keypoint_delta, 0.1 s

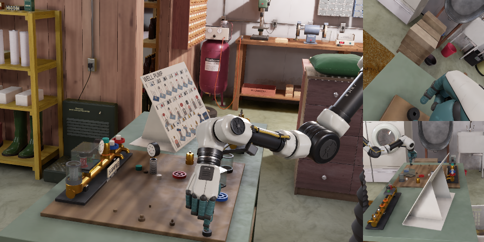R 90 554 1028, 0 100 0, -21 0 -98, 17, tips 15 24 124, 15 70 126, 7 43 75, -10 41 66, -21 39 60. Base. Camera 1482, 1 28 96, 100 -4 0

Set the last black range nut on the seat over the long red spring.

R501502500498500496499500505t500500500i500500500m500500500r500500500l501500499 B500500500
